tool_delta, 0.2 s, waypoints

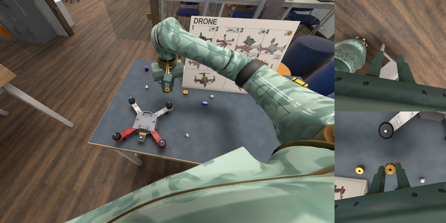R 0 362 352, 0 100 1, -97 0 -24, 23. L -606 318 78, 0 100 0, -37 0 93, 31. Base. Head -20 57. Camera 439, 0 84 54, 100 0 0

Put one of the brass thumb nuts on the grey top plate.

R537560480500500406489 L500500499500499501500 B500500500
